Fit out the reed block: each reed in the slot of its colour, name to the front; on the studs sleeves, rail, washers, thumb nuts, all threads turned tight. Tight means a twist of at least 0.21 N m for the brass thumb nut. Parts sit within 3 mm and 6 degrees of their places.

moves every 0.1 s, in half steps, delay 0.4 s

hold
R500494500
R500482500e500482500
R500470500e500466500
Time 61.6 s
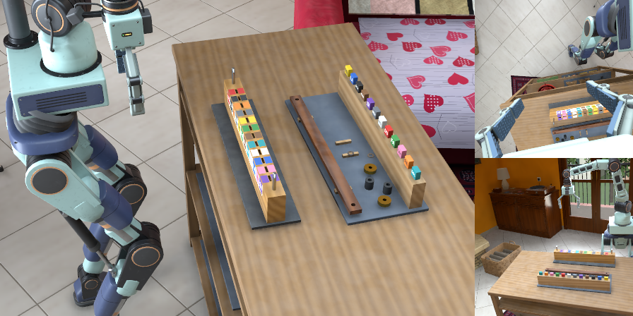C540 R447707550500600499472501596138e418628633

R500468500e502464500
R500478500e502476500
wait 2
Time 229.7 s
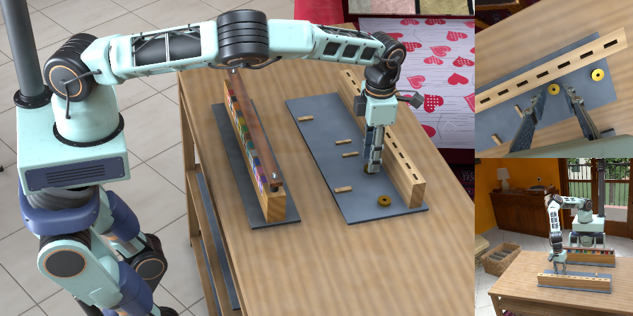C540 R575779587501600499511499401042e501678550

hold
hold
hold
R500500500500500500460
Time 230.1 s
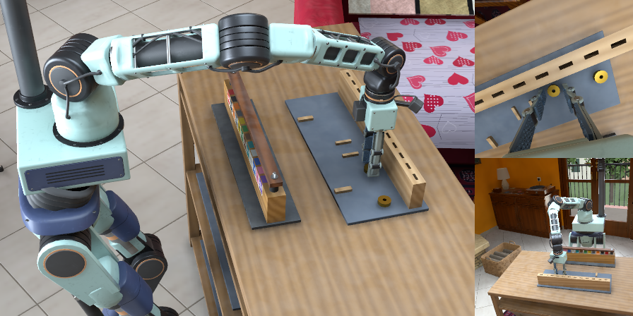C540 R575783587501600499511499401042e502681550

R500500500500500500460
R500500500500500500461
hold
hold
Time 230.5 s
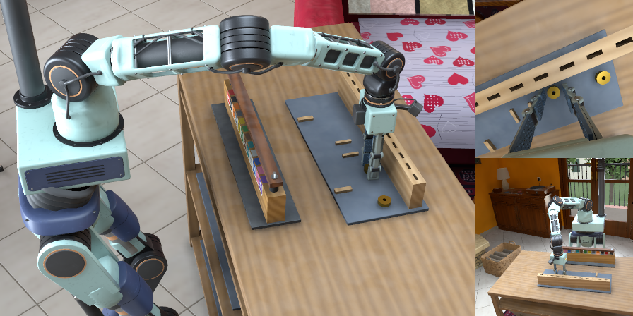C540 R575784587501600499510499401042e502681550

hold
hold
R500492500
R500480500
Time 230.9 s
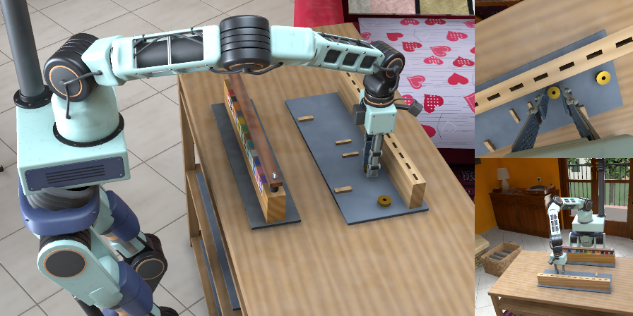C540 R575784587501600499510499401027e502681550

R499450502500498500500
R497422503
R491404506500498500500
R483402513500494502500e479452497
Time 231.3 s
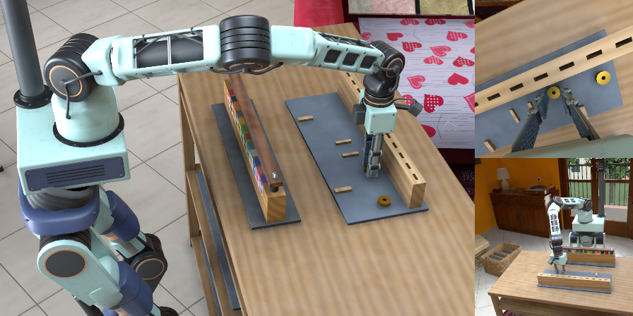C540 R575783587501600499510499401027e501680550

R473406523500490502500e475450498
R461414535500486500500e471446501
R444434547498480500500e469448502
R432458557499476502500
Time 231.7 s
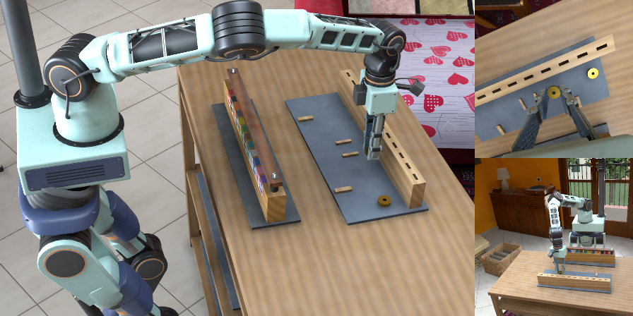C540 R573766588502600499512499401027e497669550

R425480562500474502500
R423496563500472502500
R422500565500472502500
R420500568500472502500
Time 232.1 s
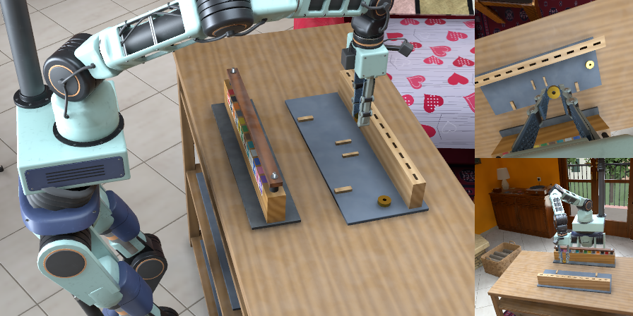C540 R563750597502600499525498403027e490658550

R420500568500472502500
R422500565500472502500
R422500565500472502500
R420500566502472501500
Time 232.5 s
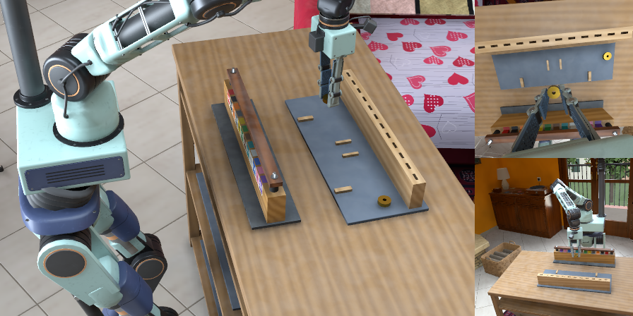C540 R548748609502600499542498409027e487652551

R420500568502472501500e498492523
R422500565500472502500e503496526
R424500565500472500500e502496532
R422500565500472500500
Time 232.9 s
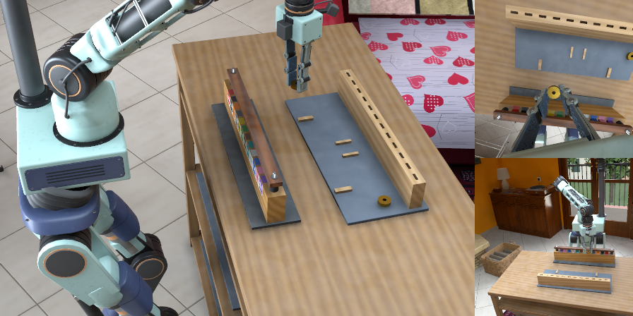C540 R528748626502600499563498422027e483646557

R422502565500472502500
R427508562500474502500
R444516547500480502500
R462518530502486500500
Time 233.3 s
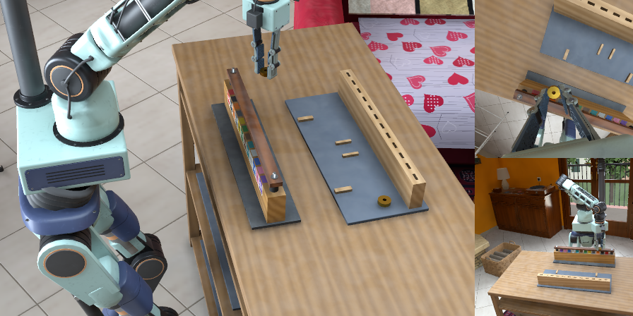C540 R511749640502600500578498437027e483645565

R483512513
hold
R500500500500500502500
hold
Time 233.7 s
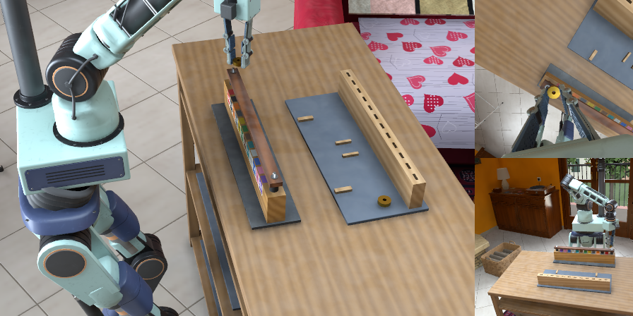C540 R497751652502600499588498452027e485646573

hold
R500502500
R500504500
R500508500
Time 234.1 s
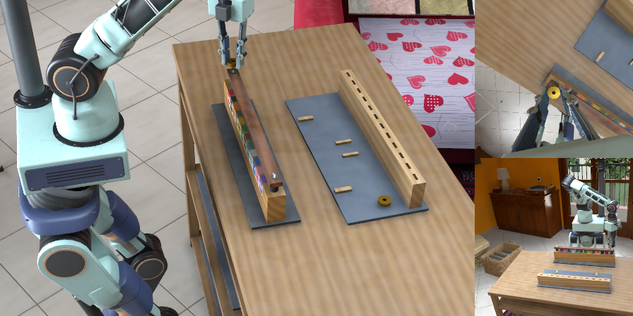C540 R495752653501600500588499453027e485646573

R500510500
R500510500
R500510500
R500506500
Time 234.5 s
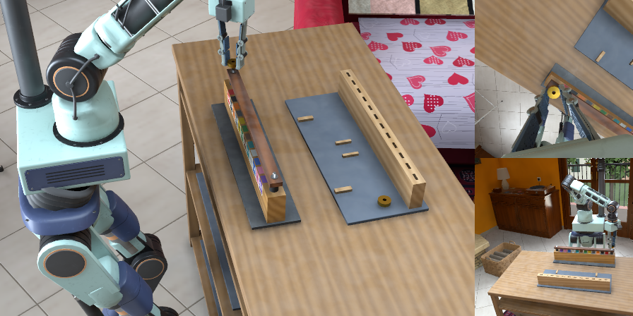C540 R495753653501600500588499453027e485647573

hold
hold
hold
R500500500500544500500
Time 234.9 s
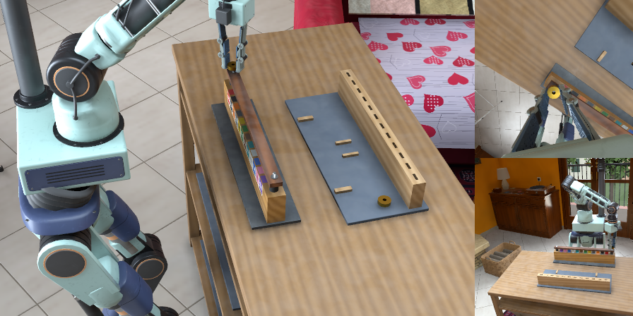C540 R495755653501600500589499453027e486647574

R500500500500590500500
R500500502500606500500
R500500502500604500500
R500500502500604498500
R500500500500606500500e472478521
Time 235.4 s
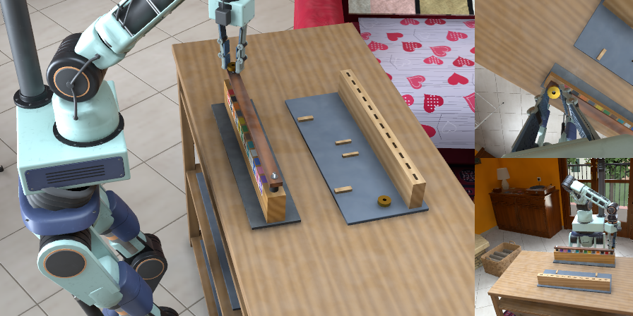C540 R495755653501600500575499434027e483644576

R500500500500604500500
R500500500500604500500
R500500500500604500500
R500500500500606500500
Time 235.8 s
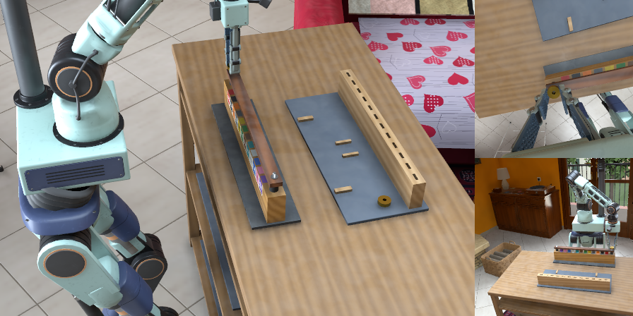C540 R495755653501600500505500400027e476638581

R500500500500606500500
R500500500500606500500
R500500500500606500500
R500500500500604500500
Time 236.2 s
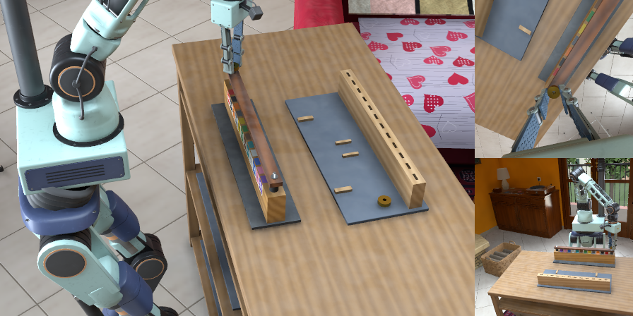C540 R495755653501600500432501426027e469634586

R500500500500606500500
R500500500500606500500
R500500500500606500500e483496515
R500500500500604500500
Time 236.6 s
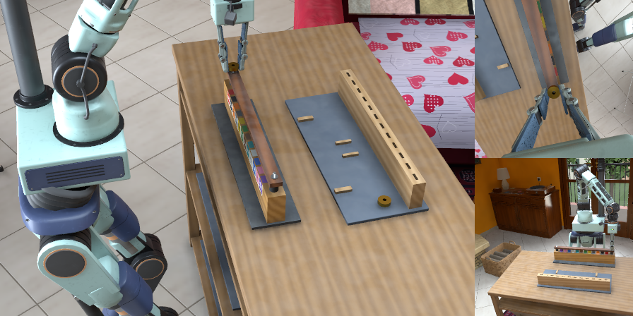C540 R495755653501600500400501498027e463631591

R500500500500606500500
R500500500500606500500
R500500500500604500500
R498500500500606500500
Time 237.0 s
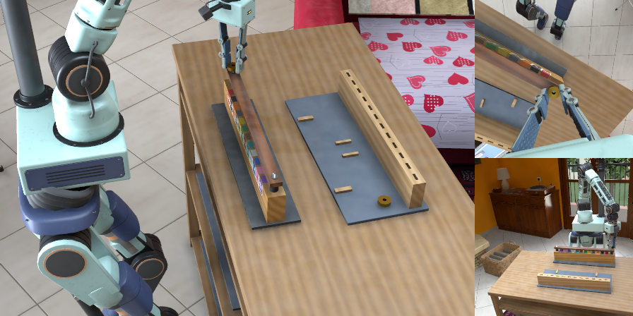C540 R495755653501600501429500571027e459630595

R498500500500606500500
R498500500500608500500
R498500500500606500500
R498500500500606500500
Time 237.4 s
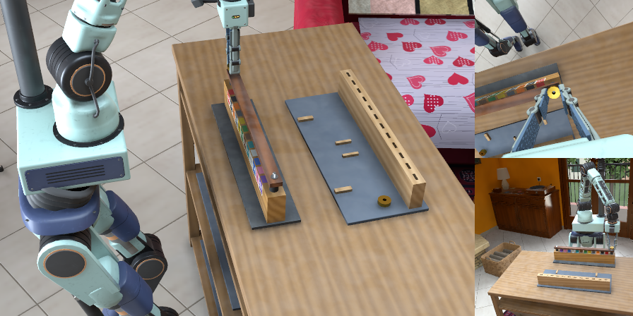C540 R496755653501600501502499600027e454629599

R499500502500604500500
R499500502500604500500
R499500502500606500500
R499500502500606500500
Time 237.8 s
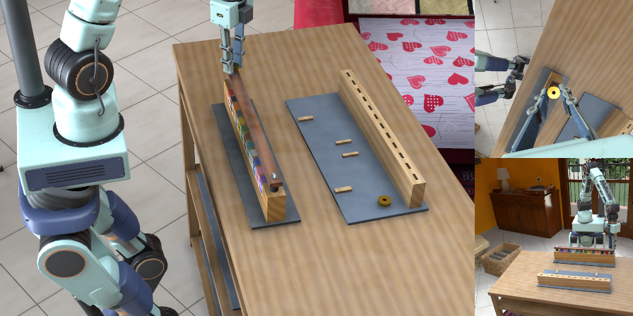C540 R495755653501600501574499567027e450628602

R499500502500606500500e489500513
R500500502500600500500
R500500502500560500500
R500500502500522498500
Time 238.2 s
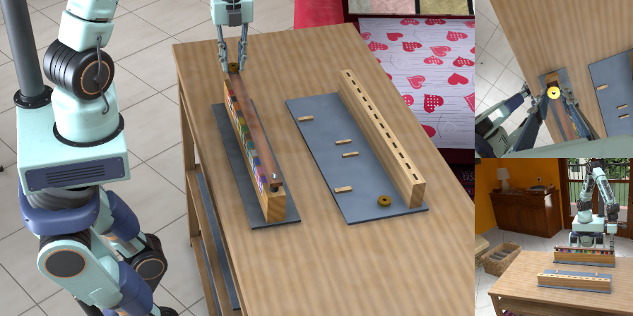C540 R495755653501600500600499494027e447628606

hold
hold
R500500502500500500510
hold
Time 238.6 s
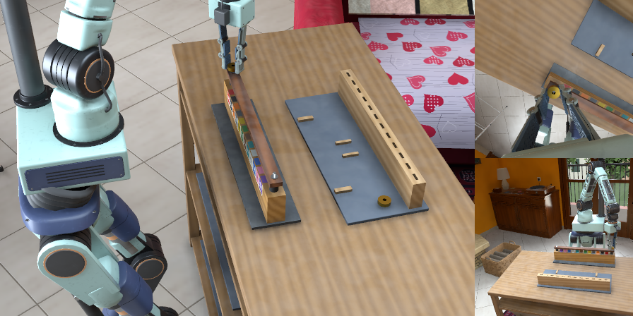C540 R495755653501600500581499441027e445628608

hold
hold
R500500498500492500500
R500500500500456500500
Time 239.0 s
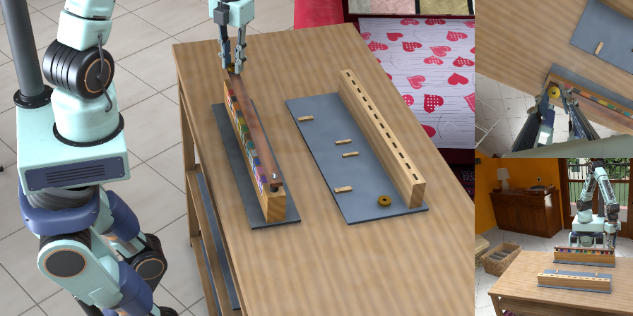C540 R495755653501600500580499440034e445628608

R500500500500418500500
R502500500500400500500
R502500500500394500500
R500500500500396500500
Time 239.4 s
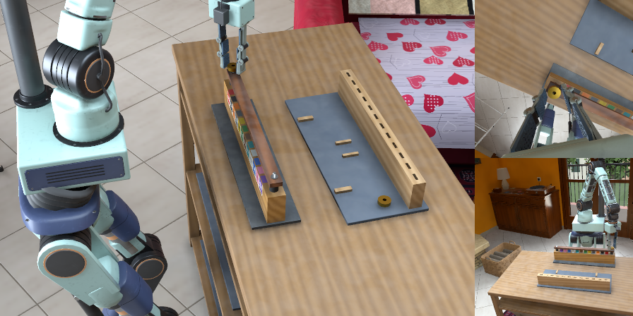C540 R495755653501600500584499445037e446628607

R500500500500396500500
R500500500500396500500
R500500500500398500500
R500500500499396502500
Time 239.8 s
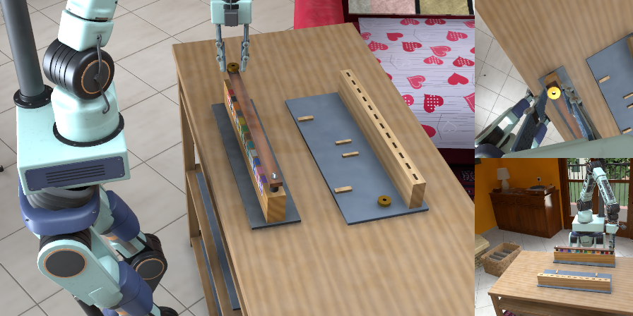C540 R495755653502600500600498507037e448628605

R500500500499398502500
R500500500500398500500
R500500498500396500500
R500500500500398502500
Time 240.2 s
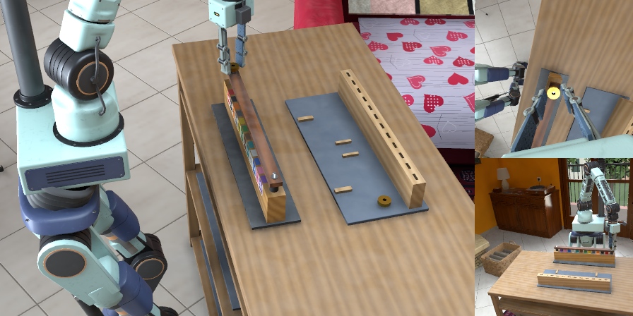C540 R495755653502600501557499582037e452628601

R500502500500396502500
R500502500500396500500
R500500500500398500500
R500500500500400500500
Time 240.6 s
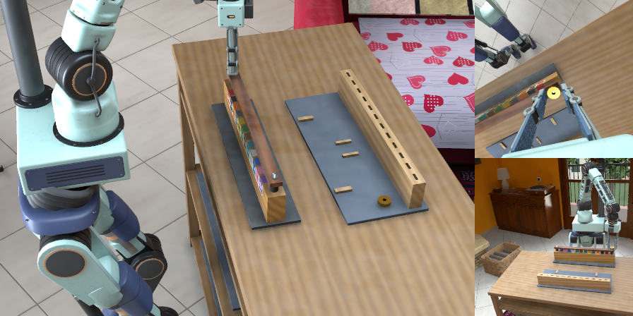C540 R495755653501600500493500600037e455629599

R500500500500396500500
R500500500500396500500
R500500500500398500500
R500500500500396500500
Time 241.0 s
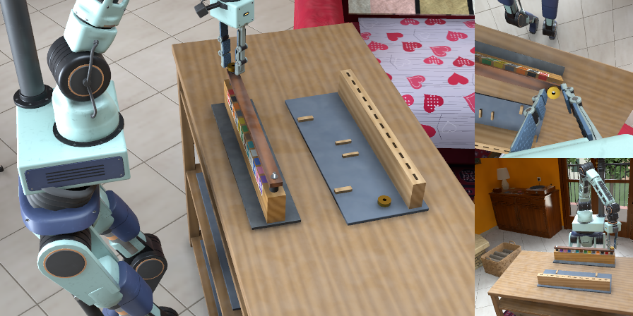C540 R495755653501600500419501558037e460630594

R500500500498398500500e529514476
R500500500498396500500
R500500500500398502500
R500500500500398502500
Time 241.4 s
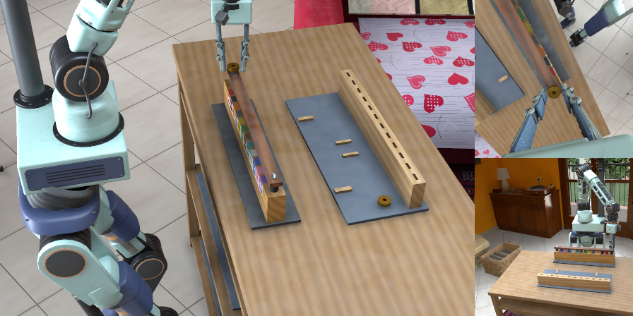C540 R495755653501600500400501492037e463631591

R500502498500396500500
R500502500500398500500
R500500500500404500500
R502500500500440500500
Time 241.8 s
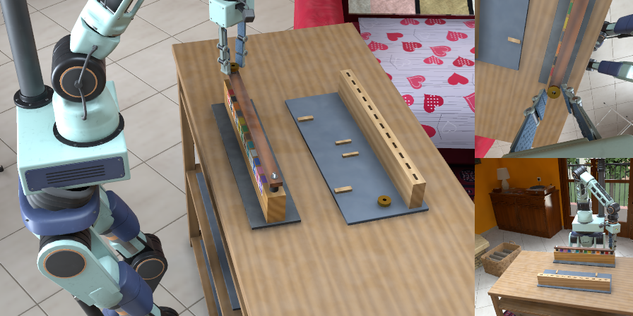C540 R495755653501600500443500418037e471635585

hold
R500500500500498500500
R500500500
R500500500500500500463
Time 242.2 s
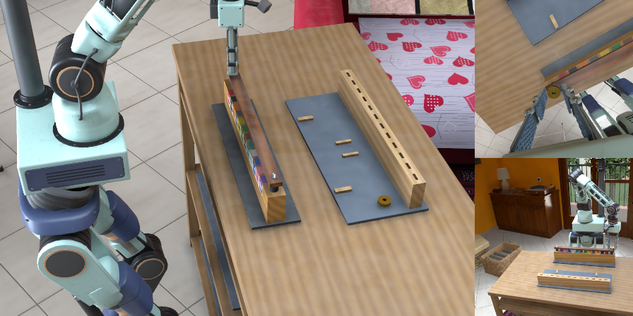C540 R495755653501600500506499400037e476638582

hold
hold
hold
hold
hold
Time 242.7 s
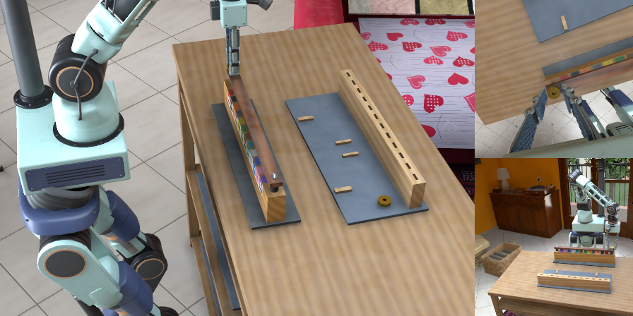C540 R495755653501600500515499401037e476639581

R500500500500508500500
R500500500500544500500
R500500500500582500500
R500500500500600500500
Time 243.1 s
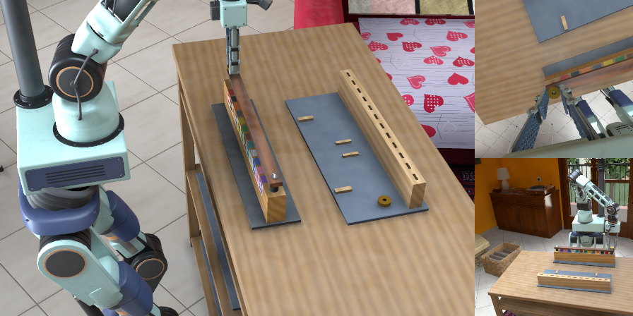C540 R495755653501600500515499401027e476639581

R500500500500604500500
R500500500500604500500
R500500500500602500500
R500500500500602500500
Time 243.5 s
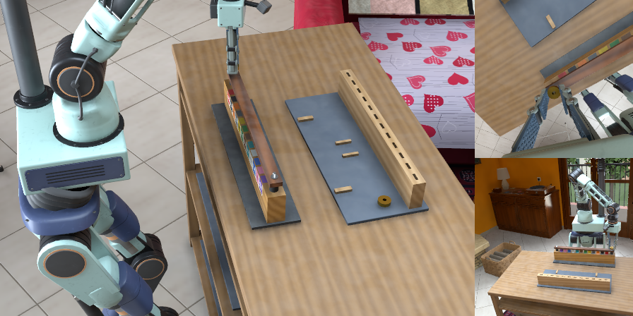C540 R495755653501600500473500404027e472636585

R500500500500602498500e480490518
R500500500500602498500
R500500500500604500500
R500500500500602500500
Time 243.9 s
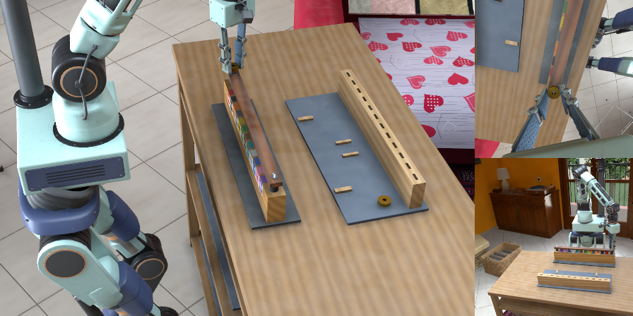C540 R495755653500600500413500451027e466632590

R500500500500604498500
R500500500500602498500
R500500500500604500500
R500500502500604498500
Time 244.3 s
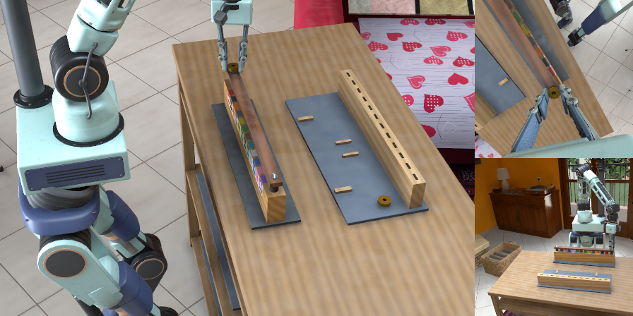C540 R495755653500600500404500527027e461630593

R500500502500604498500
R500500500500604500500
R500500500500600500500
R500500500500604498500
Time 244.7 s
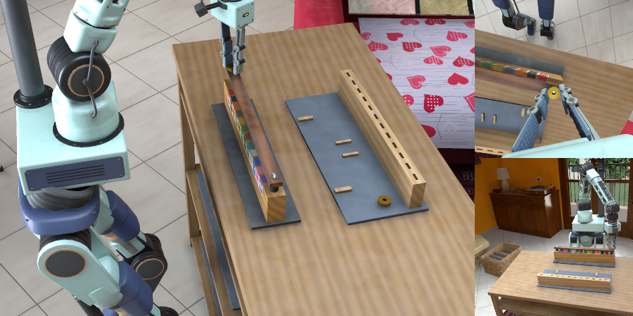C540 R495755653500600501451500587027e456629597

R500500502500604498500
R500500502500602500500
R500500500500604500500
R500500500500602498500
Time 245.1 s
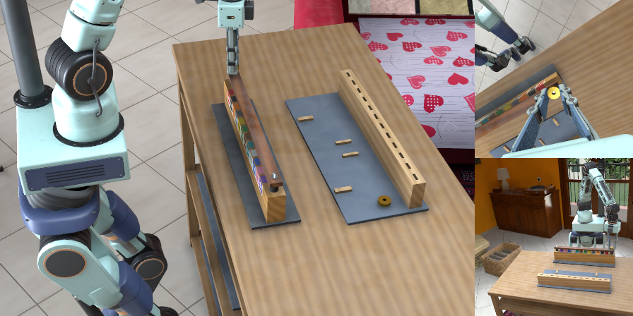C540 R495755653501600501527499596027e452628601

R500500500500602500500
R500500500500602500500e491502513
R500500500498602499500
R500500500500604500500
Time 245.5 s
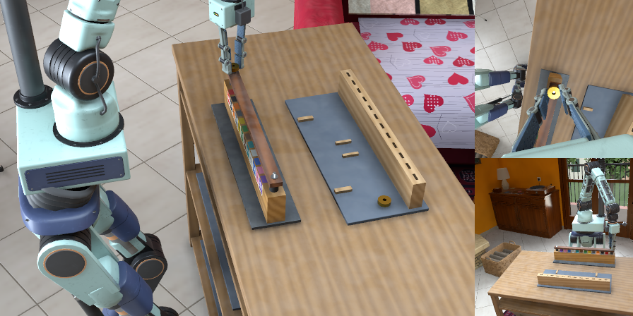C540 R495755653501600501582499557027e449628604

R500500500500596500500
R500500500498560500500
R500500500500522500500
hold
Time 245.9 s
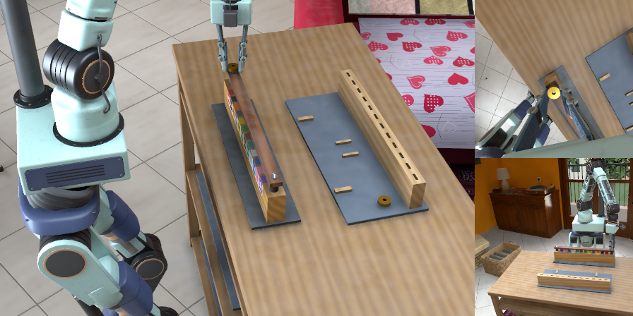C540 R495755653501600500596499473027e446628607

hold
R500500500500500500510
hold
hold
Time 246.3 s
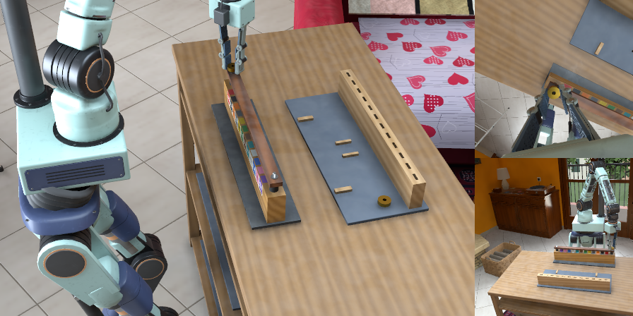C540 R495755653501600500580499440027e444628609

hold
R500500500500492500500
R500500500500456500500
R500500500500418500500
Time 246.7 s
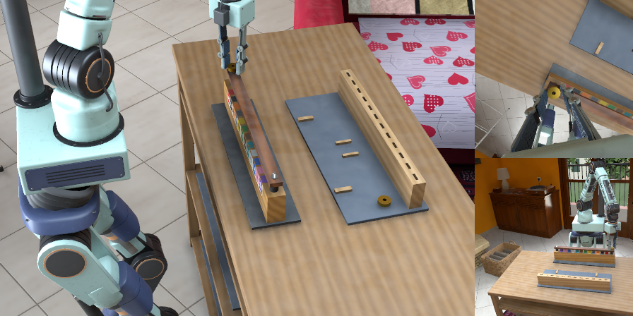C540 R495755653501600500580499440037e444629609

R500500500500400500500
R500500500500396500500
R500500500500398500500
R500500500500398500500
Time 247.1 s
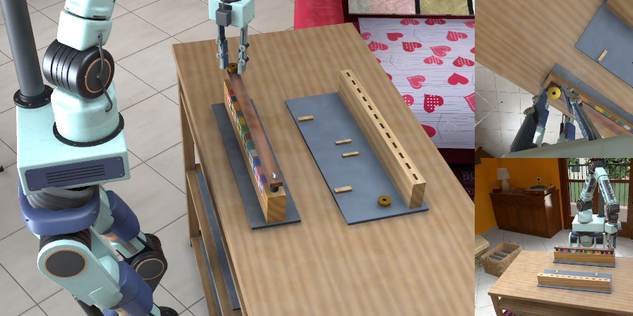C540 R495755653501600500591499460037e445628608

R500500500500396500500
R500500500500396500500
R500500500500398500500
R500500500499396502500
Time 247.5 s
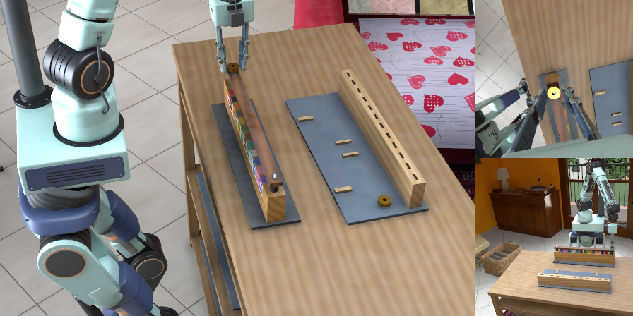C540 R495755653502600500589498545037e449628604

R500500500499396502500
R500500500500396500500
R500500500500398500500
R500500500500398500500
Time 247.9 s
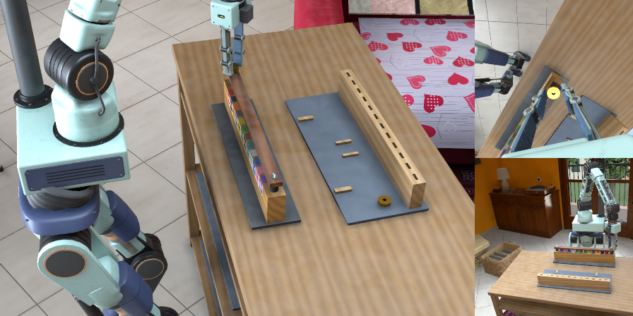C540 R495755653502600501541499591037e451628602

R500500500500400502500
R500500498500396502500
R502500500500396500500
R500500500500396500500
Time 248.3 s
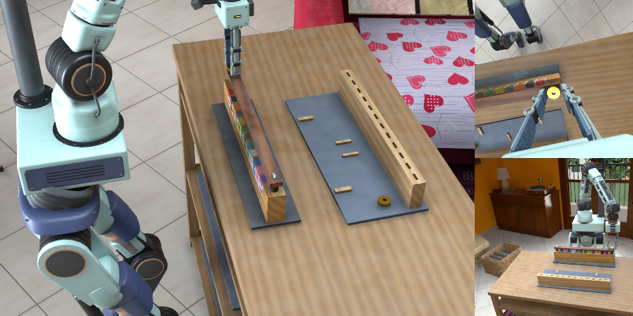C540 R495755653501600500464500593037e455629599

R498500500500398500500
R500502500500396500500
R500502500500396500500
R500500500500398500500
